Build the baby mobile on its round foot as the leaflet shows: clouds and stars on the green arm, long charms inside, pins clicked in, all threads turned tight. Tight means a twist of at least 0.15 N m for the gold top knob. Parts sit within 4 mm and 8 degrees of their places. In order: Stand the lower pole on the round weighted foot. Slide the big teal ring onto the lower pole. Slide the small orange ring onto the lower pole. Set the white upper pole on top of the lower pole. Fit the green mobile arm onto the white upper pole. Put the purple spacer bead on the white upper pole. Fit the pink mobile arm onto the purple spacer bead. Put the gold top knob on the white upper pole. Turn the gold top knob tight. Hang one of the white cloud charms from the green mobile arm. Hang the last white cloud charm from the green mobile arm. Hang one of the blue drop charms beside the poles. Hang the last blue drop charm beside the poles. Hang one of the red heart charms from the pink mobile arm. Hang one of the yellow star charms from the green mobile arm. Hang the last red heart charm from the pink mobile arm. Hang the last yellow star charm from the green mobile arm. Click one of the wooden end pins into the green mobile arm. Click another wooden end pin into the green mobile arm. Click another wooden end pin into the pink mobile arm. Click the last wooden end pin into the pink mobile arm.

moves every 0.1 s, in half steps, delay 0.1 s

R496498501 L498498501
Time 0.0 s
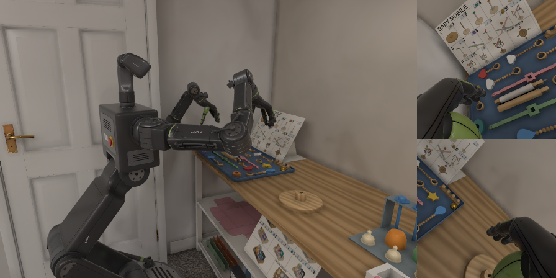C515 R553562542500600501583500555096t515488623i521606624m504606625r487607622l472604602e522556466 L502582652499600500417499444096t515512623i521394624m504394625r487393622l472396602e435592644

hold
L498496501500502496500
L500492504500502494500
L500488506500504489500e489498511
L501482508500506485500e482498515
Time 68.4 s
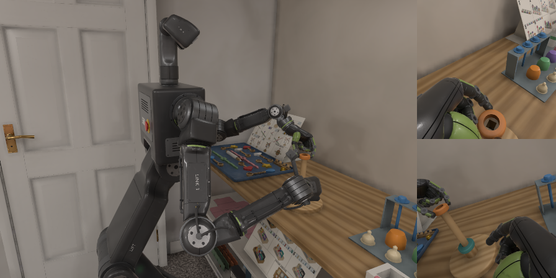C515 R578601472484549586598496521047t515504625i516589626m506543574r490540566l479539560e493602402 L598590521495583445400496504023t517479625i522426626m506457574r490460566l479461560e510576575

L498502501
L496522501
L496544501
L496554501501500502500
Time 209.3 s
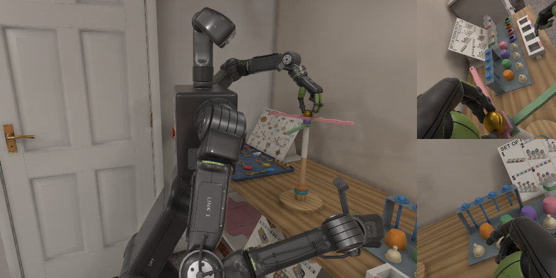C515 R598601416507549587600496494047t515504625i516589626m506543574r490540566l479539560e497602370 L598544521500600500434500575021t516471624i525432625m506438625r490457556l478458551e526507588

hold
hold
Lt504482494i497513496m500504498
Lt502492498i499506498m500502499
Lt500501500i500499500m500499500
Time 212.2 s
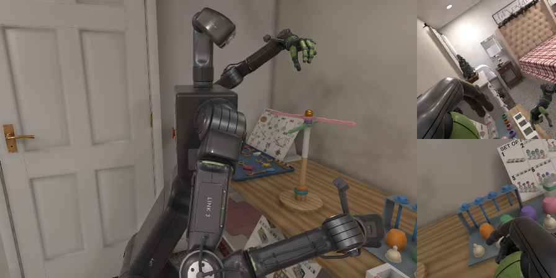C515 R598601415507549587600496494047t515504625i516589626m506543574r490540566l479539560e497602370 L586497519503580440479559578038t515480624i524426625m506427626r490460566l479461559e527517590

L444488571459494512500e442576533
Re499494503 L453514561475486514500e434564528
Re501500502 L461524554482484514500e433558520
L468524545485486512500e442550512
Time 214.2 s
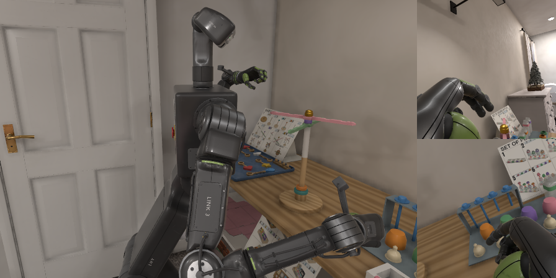C515 R597601416507549587600496494047t515504625i516589626m506543574r490540566l479539560e497602370 L554521567529550418431570518038t515480624i524426625m506427626r490460566l479461559e486575590

hold
L501498497
hold
hold
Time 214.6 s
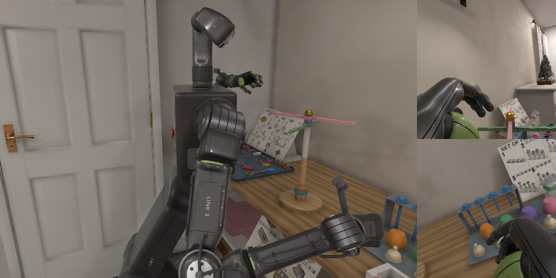C515 R597600416507549587600496494047t515504625i516589626m506543574r490540566l479539560e497602370 L552526571532552420428567515038t515480624i524426625m506427626r490460566l479461559e484578588

hold
L501498497
L503498497
hold
hold
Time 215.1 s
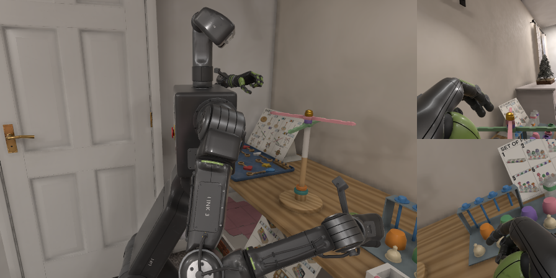C515 R597600416507549587600496494047t515504625i516589626m506543574r490540566l479539560e497602370 L552526570531552421428567515038t515480624i524426625m506427626r490460566l479461559e484577588

hold
B499501498
B496505491
B492510479
B488517467
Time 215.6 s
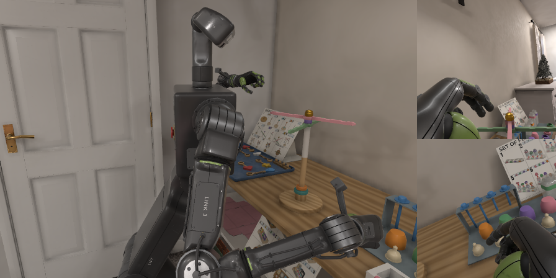C515 R596601414509549587600496492047t515504625i516589626m506543574r490540566l479539560e496602371 L553525570530552420428567517038t515480624i524426625m506427626r490460566l479461559e484577589

L493498503500500500500 B484523457
B480528448
L496500506 B477532440
B475535433
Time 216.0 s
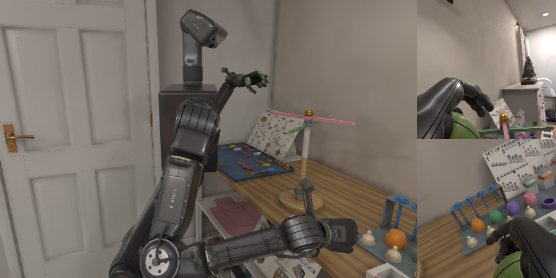C515 R579601410521549585598496478047t515504625i516589626m506543574r490540566l479539560e476602380 L558525570518552417431567527038t515480624i524426625m506427626r490460566l479461559e492577597

B474538427
B473540424
B472541422
B472541423
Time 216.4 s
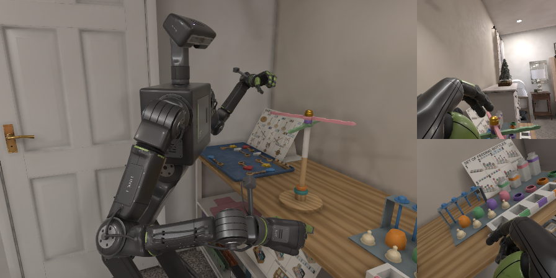C515 R551601408539549578590496457047t515504625i516589626m506543574r490540566l479539560e445602400 L566525568499552415439567542038t515480624i524426625m506427626r490460566l479461559e508577609

B473541424
B474539428
B476535434
B478531441
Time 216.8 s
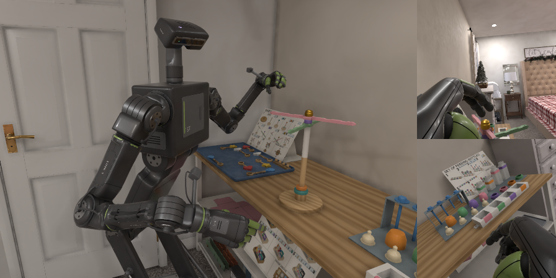C515 R523600412555549567578496438047t515504625i516589626m506543574r490540566l479539560e418602428 L574525565480552417450567554038t515480624i524426625m506427626r490460566l479461559e526577618

B481526450
B485521460
B488516469
B493509481
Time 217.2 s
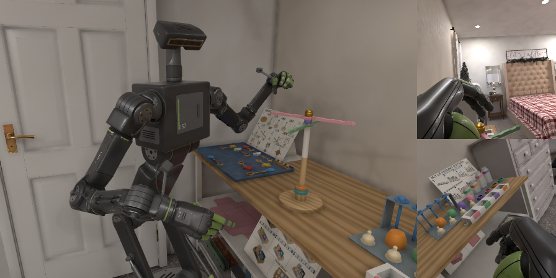C515 R506600418565549558569496427047t515504625i516589626m506543574r490540566l479539560e404602451 L579525562469552421458567561038t515480624i524426625m506427626r490460566l479461559e540577621

B497504492
hold
hold
hold
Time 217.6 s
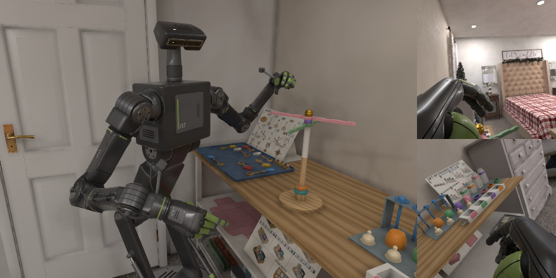C515 R504601419566549557567496426047t515504625i516589626m506543574r490540566l479539560e401602457 L579525561467552421459567562038t515480624i524426625m506427626r490460566l479461559e544577621

hold
hold
hold
hold
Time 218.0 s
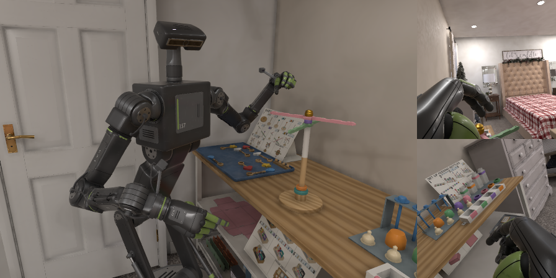C515 R504600419566549557567496426047t515504625i516589626m506543574r490540566l479539560e401602456 L580525561467552421459567562038t515480624i524426625m506427626r490460566l479461559e543577621

hold
L498528529503482507500t500496501i500505500m500506500
L501558562505464513500
L500576582505454519500t500496500i500505500m500506500
L499584591508450520500t500495500i500504500
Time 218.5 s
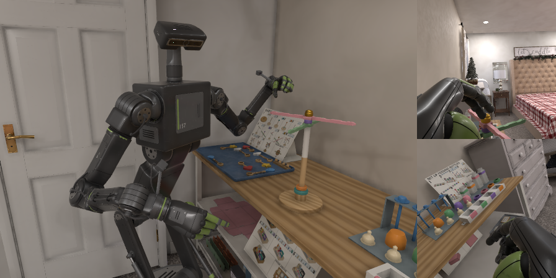C515 R504601419566549557567496426047t515504625i516589626m506543574r490540566l479539560e401602456 L580532567475552418448564557031t515477625i524430625m506431626r490460566l479461559e537583621

L500588592511448522500t500489498i499505499m500505498r500500499
L501586590513450523500t500497500i500502500m500501500r500500501
L503584589517452526500t501490497i499506499m500505498r500500499
L503584591519454527500t500503501i500499501m500499501r500500501e425504510
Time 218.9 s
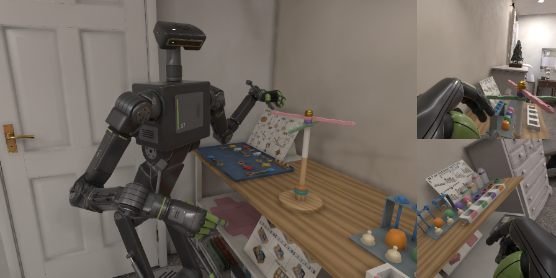C515 R504600419566549557567496426047t515504625i516589626m506543574r490540566l479539560e401602456 L581551587498555417420550535018t515469624i523435625m506436625r490460566l479461559e518593619

L503582591519456527500
L505582590522458528500i501497500
L507582590524460529500
L509582589528460528500
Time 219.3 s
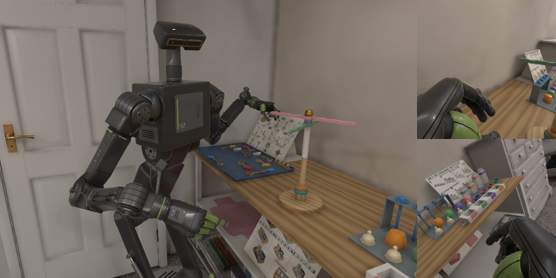C515 R504600419566549557567496426047t515504625i516589626m506543574r490540566l479539560e401602456 L583570608512568427404528510021t515471625i523435626m506435626r490460566l479461559e503594621

L508584587531462529500
L509584584532466528500
L511586582538468526500
L514588578542470524500
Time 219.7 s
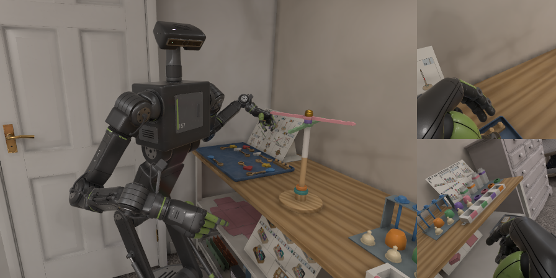C515 R504600419566549557567496426047t515504625i516589626m506543574r490540566l479539560e401602456 L584589629514584448401507486022t515472625i524434625m506435626r490460566l479461559e496590624

L515592576546472523500
L513594572549474522500
L511594562548480518500
L511594549542486514500
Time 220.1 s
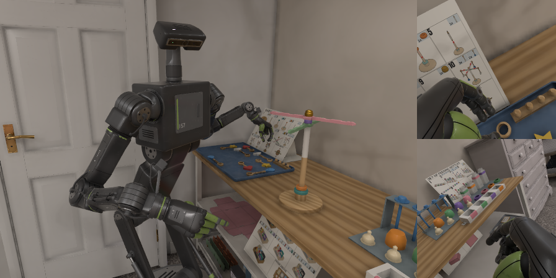C515 R504600419566549557567496426047t515504625i516589626m506543574r490540566l479539560e401602456 L586610648505598480406498465022t515472625i524434625m506435626r490460566l479461559e494588626

L508584527526492507500
L506568504
L502540495504500499500
hold
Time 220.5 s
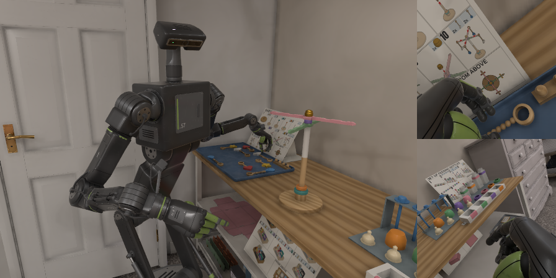C515 R504600419566549557567496426047t515504625i516589626m506543574r490540566l479539560e401602456 L587628656499600500409499459022t515472625i524434625m506435626r490460566l479461559e494591623

L503498497
hold
L503500497
L504516499
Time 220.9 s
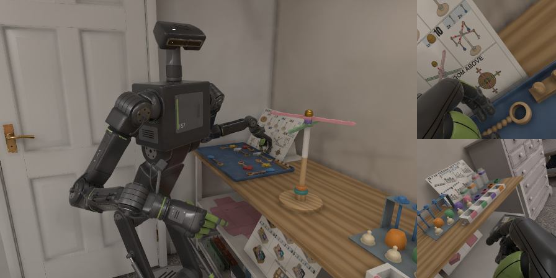C515 R504600419566549557567496426047t515504625i516589626m506543574r490540566l479539560e401602456 L587630656500600501409500459022t515472625i524434625m506435626r490460566l479461559e494592622

L506532500
L504536499
L501532497
L501518497
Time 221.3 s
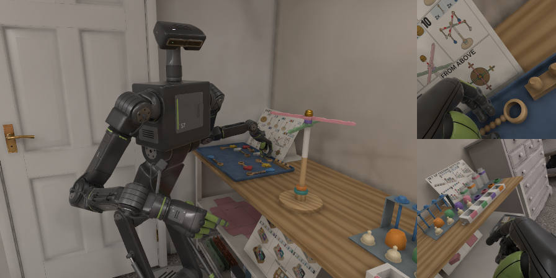C515 R504600419566549557567496426047t515504625i516589626m506543574r490540566l479539560e401602456 L588637656500600500409500459022t515472625i524434625m506435626r490460566l479461559e495593621

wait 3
Lt499500500
hold
L502500499t499500499
hold
L502500499
hold
hold
Lt500497501i500504501m500505500
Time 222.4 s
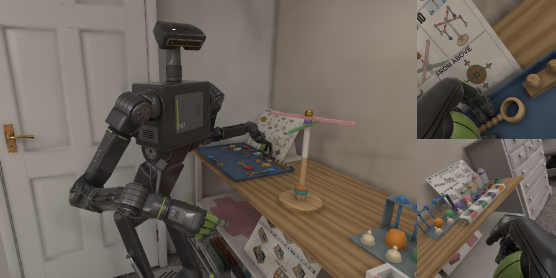C515 R504600419566549557567496426047t515504625i516589626m506543574r490540566l479539560e401602456 L588638656500600500409500459022t515472624i524434625m506435625r490460566l479461559e495594620

hold
Lt500496500i500505500m500505500
Lt500494500i500507500m500505500
Lt500494500i500507500m500505500
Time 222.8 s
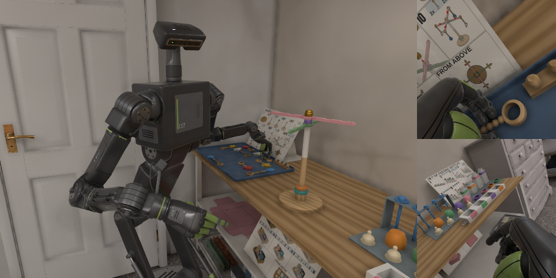C515 R504600419566549557567496426047t515504625i516589626m506543574r490540566l479539560e401602456 L588638656500600500409500459015t515470625i524439626m506441626r490460566l479461559e495594620

Lt500494500i500507500m500506500
Lt500493499i500507499m500503499
Lt501494498i499503498r500500499
Lt501490497i498503498m500503498r500500497l500500499
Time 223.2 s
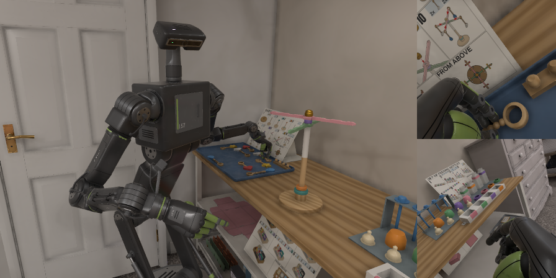C515 R504600419566549557567496426047t515504625i516589626m506543574r490540566l479539560e401602456 L588638656500600500409500459006t514467625i525446626m506445626r490460566l479461559e495594620

Lt502485495i498505498m500505497l500500497
L501496497t502486496r500500497
L501472497i499507498m500506497r500500497l501500498
L503442497498500501500r500500497l501499498
